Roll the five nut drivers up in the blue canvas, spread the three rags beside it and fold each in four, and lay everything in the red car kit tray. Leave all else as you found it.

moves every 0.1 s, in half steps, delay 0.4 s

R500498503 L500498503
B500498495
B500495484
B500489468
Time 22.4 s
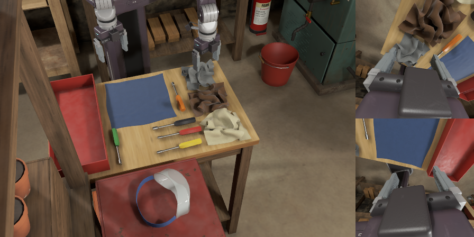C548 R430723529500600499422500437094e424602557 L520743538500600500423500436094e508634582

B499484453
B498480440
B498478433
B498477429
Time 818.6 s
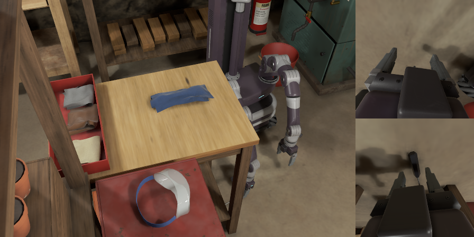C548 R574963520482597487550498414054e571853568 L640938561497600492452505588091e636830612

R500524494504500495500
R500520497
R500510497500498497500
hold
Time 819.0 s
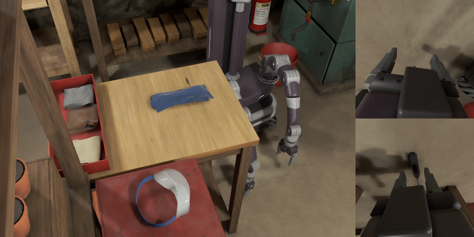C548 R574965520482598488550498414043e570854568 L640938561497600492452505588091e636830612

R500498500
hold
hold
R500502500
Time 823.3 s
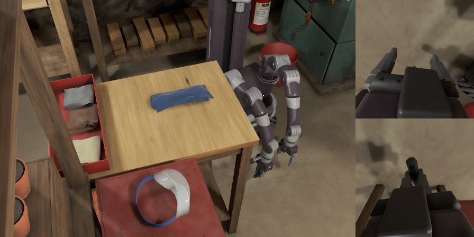C548 R600938534488599491549498413021e582832580 L640938561497600492452505588091e636830612

R500494500 L500494500
R500488500e500494500 L500488500e500492500
R500480500e500486500 L500482500e501484498
R500474500e501478498 L500476500e501478498
R500470500e501472498 L500470500e501472498
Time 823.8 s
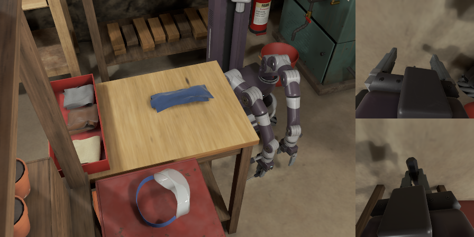C548 R600938534488599491549498413021e582831580 L640938561497600492452505588091e636830612

R499464502e501468498 L500464500e500466500
R500456500e500462500 L500458500e500462500
R500452500e499458502 L499452502e500458503
R500450500e499456502 L500450500e500456503
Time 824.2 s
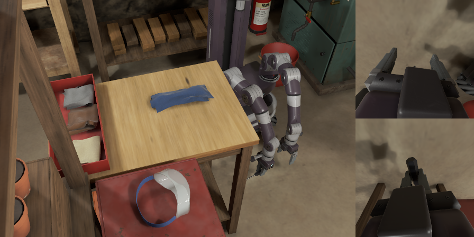C548 R600934534488599491549498413021e582828580 L640934561497600492452505588091e636826612

R499454502e500460500 L500454500e500460500
R499460502e501462498 L500460500e501462498
R502458501e501462498 L502458501e501460498
R502454501e500458500 L502454501e500458500
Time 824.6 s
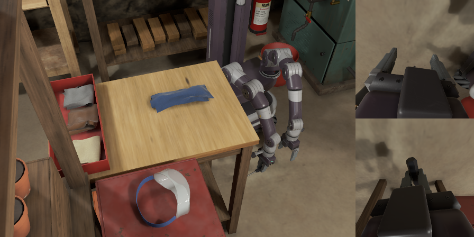C548 R600925534488599491549498413021e582820581 L640925561497600492452505588091e636818612

R500456500e500460500 L500456500e500460500
R500458500e500462497 L499460502e500462500
R500458500e501462498 L499460502e500462500
R499460502e501464498 L500460500e501464498
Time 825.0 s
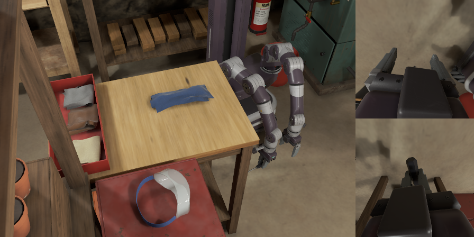C548 R600916534488599491549498413021e582811581 L640916561497600492452505588091e636809612

R499458502e500462500 L500458500e500462500
R500460500e501464498 L500460500e501464498
R500462500e501466498 L499462502e501464498
R500462500e501466498 L500462500e501464498
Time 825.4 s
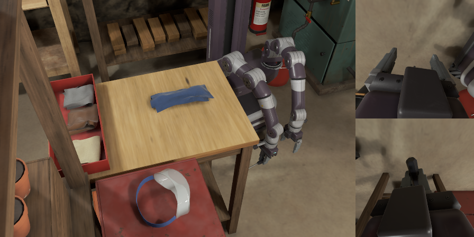C548 R600907534488599491549498413021e582802581 L640907561497600492452505588091e636800612

R500458500e500462500 L500458500e500462500
R502458501e500462500 L502458501e500462500
R500458503e500462500 L500460503e500462500
R499456502e500462500 L500458500e500462500
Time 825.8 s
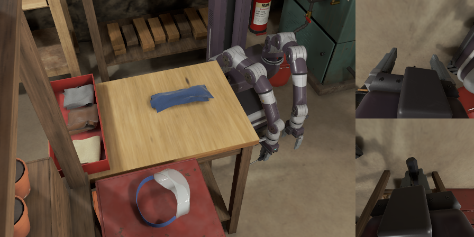C548 R600899534488599491549498413021e582794581 L640899561497600492452505588091e636792612

R499462502e500466497 L500462500e501466498
R500462500e501466498 L500462500e501466498
R500464500e501466498 L499464502e501466498
R500460500e501464498 L499462502e500464500
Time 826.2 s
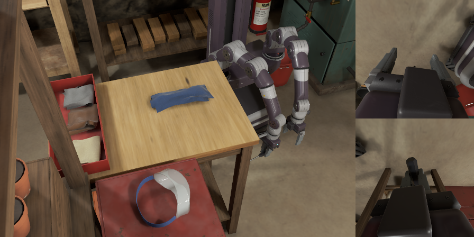C548 R600890534488599491549498413021e582785581 L640890561497600492452505588091e636783612

R499460502e501464498 L502460501e500464500
R502458501e500462500 L502458501e500462500
R502458501e500464500 L499460502e500462500
R499462502e501466498 L499462502e500466497
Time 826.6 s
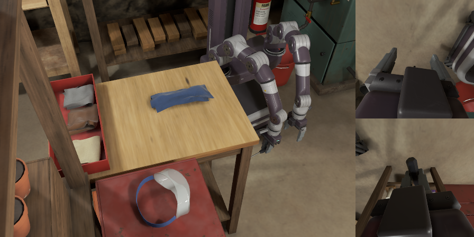C548 R600883534488599491549498413021e582777581 L640883561497600492452505588091e636775612

R499464502e500466497 L500464500e501466498
R500458500e501462498 L500458500e500464500
R502460501e501466498 L502462501e500466500
R499462502e500468500 L502462501e501466498
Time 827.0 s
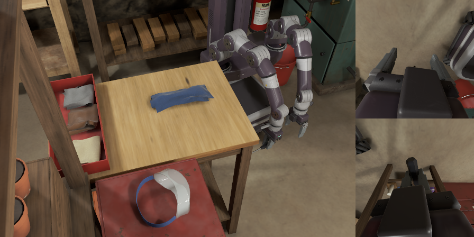C548 R600874534488599491549498413021e582769581 L640874561497600492452505588091e636767612

R499464502e501468498 L500466503e501468498
R500462500e501466498 L499462502e500466500
R500464503e501470498 L500464500e500468500
R500466503e501470498 L500466500e501470498
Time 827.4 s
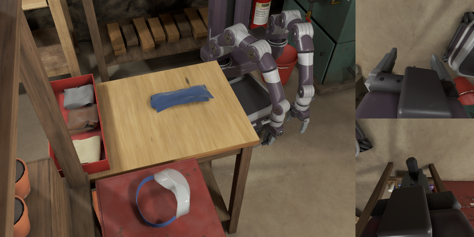C548 R600866534488599491549498413021e582761581 L640866561497600492452505588091e636759612

R500464500e501468498 L499464502e501468498
R500462500e501468498 L499462502e500466500
R499464502e501470498 L500466500e501470498
R499464502e500468500 L502464501e501468498
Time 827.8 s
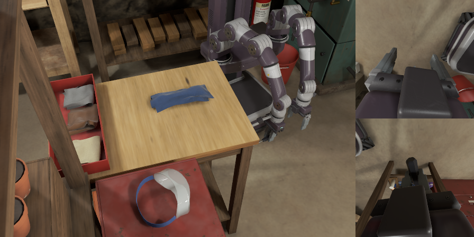C548 R600859534488599491549498413021e582753581 L640859561497600492452505588091e636751612

R500464500e501468498 L502466501e501468498
R502462501e501468498 L499464502e501468498
R500464503e501468498 L499464502e500468500
R499464502e501468498 L499464502e500468500
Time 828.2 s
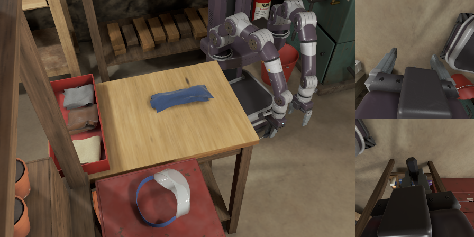C548 R600852534488599491549498413021e582746581 L640852561497600492452505588091e636744612

R499466502e501470498 L502466501e501470498
R500470500e503474497 L502470501e501472496
R502476501e504478495 L502476501e501476496
R500484503e503484497 L499484502e500484497
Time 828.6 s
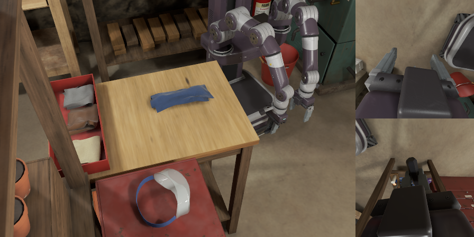C548 R600844534488599491549498413021e582739581 L640844561497600492452505588091e636737612

R499490502 L499492502
hold
hold
hold
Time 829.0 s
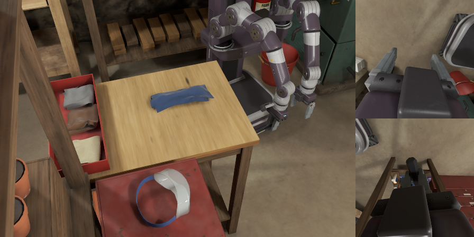C548 R600839534488599491549498413021e582733580 L640839561497600492452505588091e636730612

Re501500498 Le500500500
R502492501e501498498 L500494503e501496498
R502488501e500492500 L500488503e501490498
R500480503e500486500 L499480502e501484498
R499474502e501480498 L499474502e500480500
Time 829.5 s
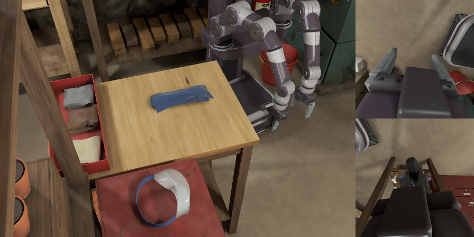C548 R600838534488599491549498413021e582731580 L640839561497600492452505588091e636730612

R500468500e501472498 L502468501e500474500
R499462502e500468500 L502464501e500468500
R500456503e499462502 L500456500e502462501
R502454501e500462500 L499454502e500462503
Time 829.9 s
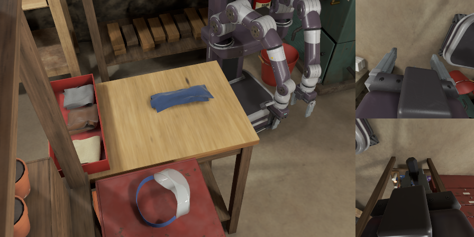C548 R600836534488599491549498413021e582730580 L640836561497600492452505588091e636727612

R499462502e501468498 L499462502e500468500
R499466502e500470497 L500466500e501470498
R500464500e501468498 L502464501e501468498
R502464501e501468498 L500464503e501468498
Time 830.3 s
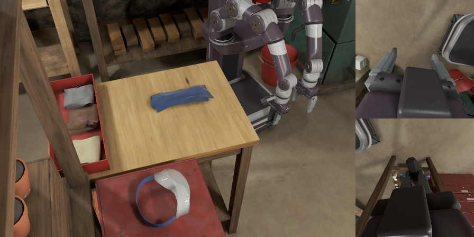C548 R600827534488599491549498413021e582722581 L640828561497600492452505588091e636720612

R500462503e500468500 L500464503e500468500
R499466502e500470500 L499466502e501470498
R499466502e501470498 L500466500e501470498
R499464502e501468498 L500464500e501468498
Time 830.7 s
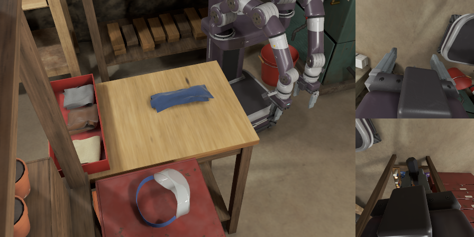C548 R600820534488599491549498413021e582714581 L640820561497600492452505588091e636713612

R500462503e500466500 L500462503e500466500
R500464503e501470498 L500466503e500468500
R500468503e501472498 L500468503e501472498
R500468500e501472498 L500468500e501472498
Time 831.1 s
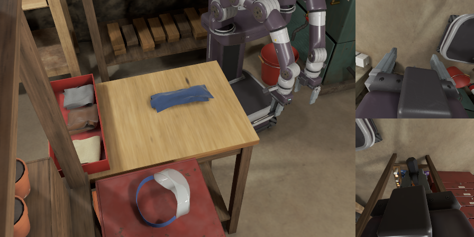C548 R600813534488599491549498413021e582707581 L640813561497600492452505588091e636706612

R500468500e501472498 L499468502e501472498
R499464502e500468500 L499464502e500470500
R500466503e500470500 L500466503e501472498
R500468503e501474498 L502470501e501474498
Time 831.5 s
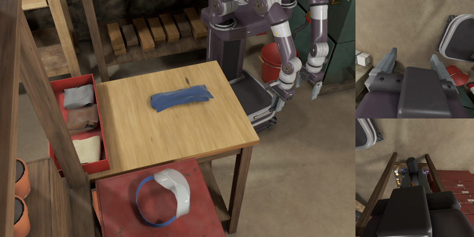C548 R600806534488599491549498413021e582700581 L640806561497600492452505588091e636698612

R500468503e501474498 L502470501e501474498
R500468500e501474498 L500470500e501472498
R499468502e500474497 L499468502e500470497
R499464502e501468498 L499464502e500468500
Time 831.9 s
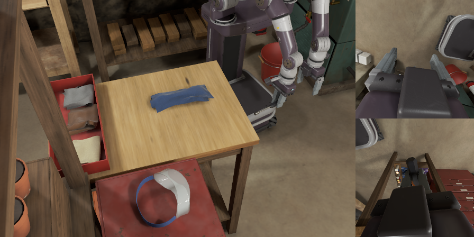C548 R600799534488599491549498413021e582693581 L640799561497600492452505588091e636691612

R502462501e501468498 L500464503e500468500
R500464503e501470498 L500464503e501468498
R500468503e501470498 L500466503e501470498
R499466502e500470497 L499468502e501472498
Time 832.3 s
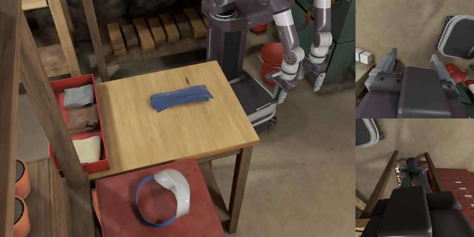C548 R600793534488599491549498413021e582687581 L640793561497600492452505588091e636685612

R499466502e501470498 L499468502e500472500
R499466502e501472498 L500466503e501470498
R500466503e501472498 L502466501e501470498
R502466501e501470498 L502466501e501472498
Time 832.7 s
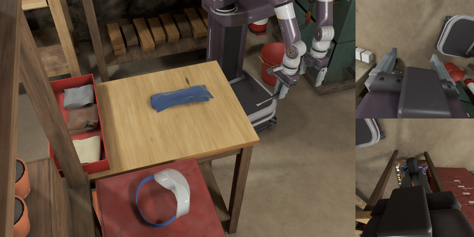C548 R600786534488599491549498413021e582680581 L640786561497600492452505588091e636678612

R500468503e501472498 L500468503e500472500
R499468502e501474498 L499468502e500472500
R499466502e500472500 L499468502e500472497
R500464503e501470498 L499464502e501470498
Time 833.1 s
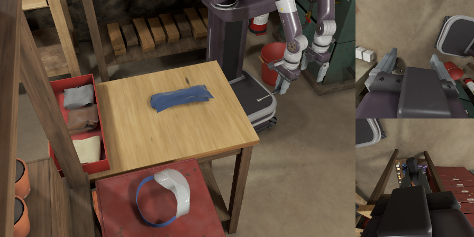C548 R600779534488599491549498413021e582673581 L640779561497600492452505588091e636671612

R500464503e501470498 L500466503e501470498
R500468503e501472498 L500468503e501472498
R500470500e501474496 L500470503e501474498
R500468500e501472498 L500468500e500472500
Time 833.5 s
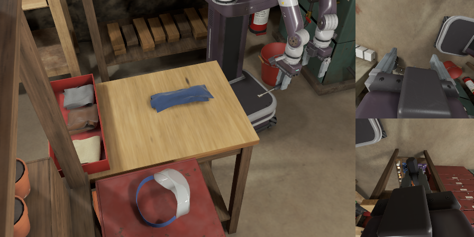C548 R600772534488599491549498413021e581667581 L640772561497600492452505588091e636665612

R500468503e500472500 L500468500e501472498
R500466503e500470500 L500466503e501472498
R500468503e501474498 L499470504e501474498
R499468502e501474498 L500468503e501472498
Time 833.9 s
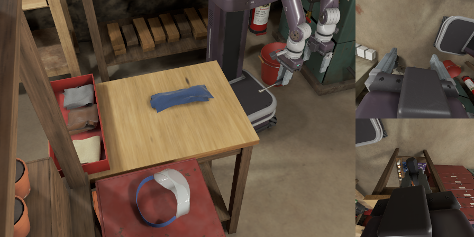C548 R600766534488599491549498413021e582660581 L640766561497600492452505588091e636658612

R499468502e501474498 L500470503e500472497
R500466503e501470498 L502466501e501470498
R500464503e501468498 L500466503e501470498
R500464503e501468498 L500464503e500470500
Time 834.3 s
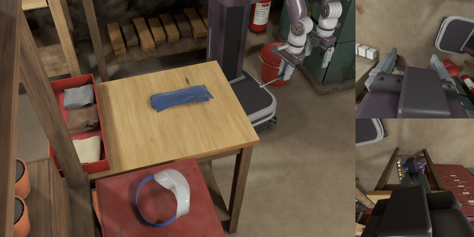C548 R600759534488599491549498413021e582653581 L640759561497600492452505588091e636651612

R499466502e501472498 L499466502e501470498
R500466503e501472498 L499466502e500470497
R500466503e501470498 L500466503e501470498
R500466503e501470498 L500466503e501470498
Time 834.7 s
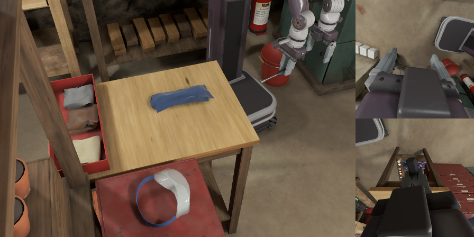C548 R600752534488599491549498413021e582647581 L640752561497600492452505588091e636645612

R499468502e501472496 L500470503e500474497
R499474502e501478496 L499476502e501478496
R500484503e503486497 L499484502e501486496
R500490503e503492497 L500490503e500492497
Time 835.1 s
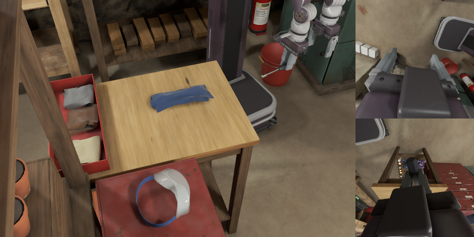C548 R600745534488599491549498413021e582640581 L640745561497600492452505588091e636637612

Le501500498
hold
hold
hold
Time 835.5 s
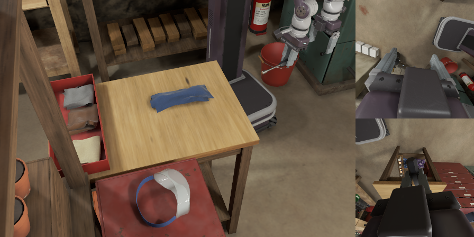C548 R600741534488599491549498413021e582634580 L640741561497600492452505588091e636632611

hold
B500497499
B499490495
B498479490
B496467484
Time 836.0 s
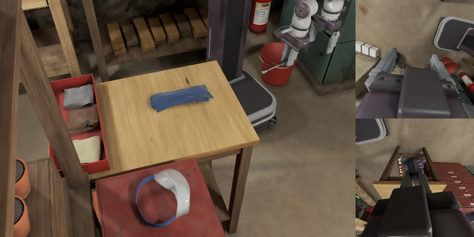C548 R600741534488599491549498413021e582634580 L640741561497600492452505588091e636632611

B495457480
B494449476
B494442472
B493437470
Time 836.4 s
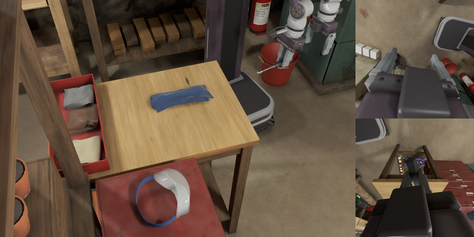C548 R593741532487599491547498412021e577634579 L633741558496600492454505589091e631632609

B492435469
B491433468
B492436469
B493440471
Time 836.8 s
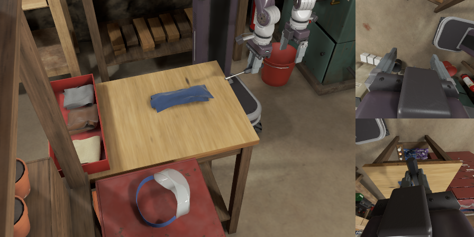C548 R560741523487599492540498408021e550634571 L602741546496600493461505592091e607632598

B494444473
B494451477
B495460481
B497471486
